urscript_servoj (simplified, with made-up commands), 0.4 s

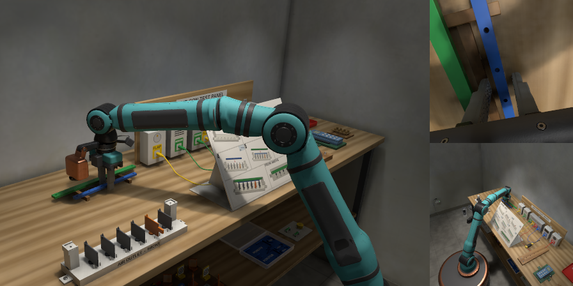R joints -32 27 73 0 80 -67, 786 460 21, 0 0 -100, -99 -16 0, 30. Base. Camera -306 1039 649, 67 -65 -36, -67 -74 6
servoj([-0.5648, 0.4650, 1.2810, 0.0018, 1.3891, -1.1715])
rq_move(185)
set_base([0.000, 0.000, 0.0000])

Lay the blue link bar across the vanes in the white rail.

servoj([-0.5645, 0.4653, 1.2798, 0.0014, 1.3915, -1.1717])
rq_move(255)
set_base([0.000, 0.000, 0.0001])
